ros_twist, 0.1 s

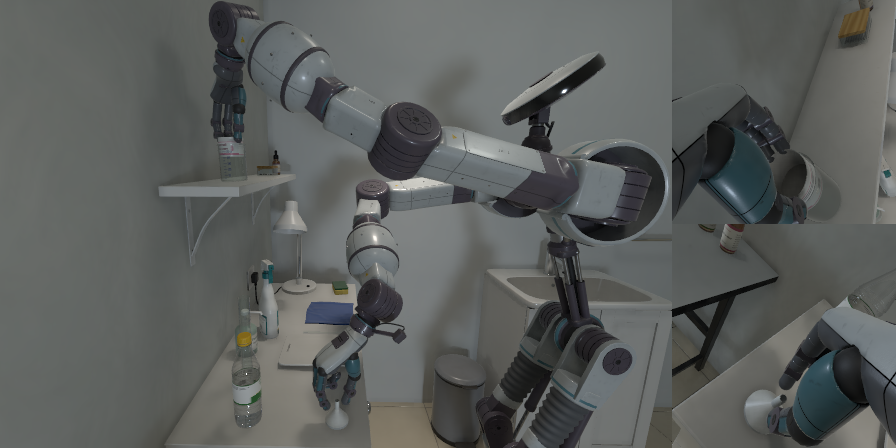R 633 269 856, 0 0 -100, 94 34 0, 13, tips 21 35 153, 23 81 155, 9 54 93. L 912 72 1468, 0 -1 -100, -65 76 0, 55, tips 23 -19 153, 29 -95 154, 6 -95 154. Camera 619 921 1396, 2 -98 -19, -100 -2 0

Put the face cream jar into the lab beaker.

right_twist: {linear: {x: 0.000, y: 0.001, z: 0.000}, angular: {x: 0.00, y: 0.00, z: 0.00}}
right_gripper: {position: 0.012}
right_thumb: {thumb_x: 0.000, thumb_y: 0.000, thumb_z: 0.000}
right_index: {index_x: 0.000, index_y: 0.000, index_z: 0.000}
right_middle: {middle_x: 0.000, middle_y: 0.000, middle_z: 0.000}
left_twist: {linear: {x: -0.002, y: 0.003, z: -0.006}, angular: {x: 0.00, y: 0.00, z: 0.00}}
left_gripper: {position: 0.041}
left_thumb: {thumb_x: 0.000, thumb_y: 0.000, thumb_z: 0.000}
left_index: {index_x: 0.000, index_y: 0.000, index_z: 0.000}
left_middle: {middle_x: 0.000, middle_y: 0.000, middle_z: 0.000}
